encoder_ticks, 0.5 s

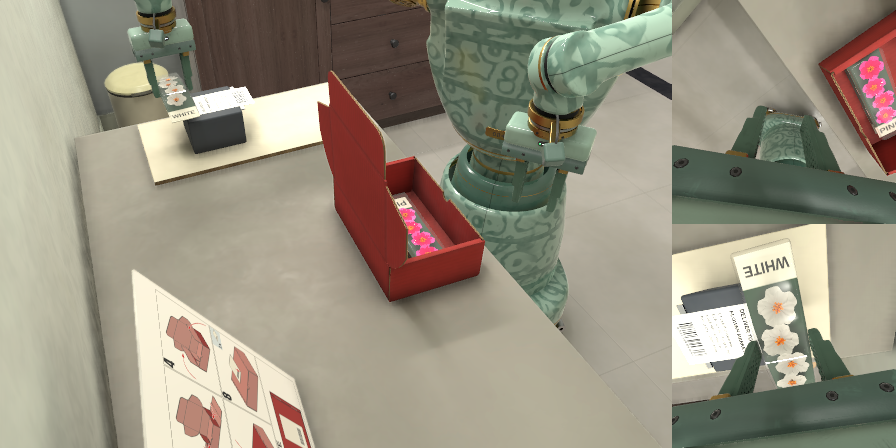R joints 142 74 -123 74 -119 114 -93, 511 -576 134, 2 1 -100, 79 -61 1, 54. L joints 139 27 -122 93 -87 89 27, 563 146 139, 0 0 -100, -1 -100 0, 40. Torso joints 173. Base. Camera 1310 225 703, -66 -37 -66, -46 89 -3
3666,2893,651,2890,698,3341,995,54,3633,2350,660,3103,1061,3056,2356,40,173,0,0,2048

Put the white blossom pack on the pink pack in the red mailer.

3728,3033,700,3320,610,3458,1260,53,3633,2350,660,3104,1061,3055,2356,40,172,0,0,2048
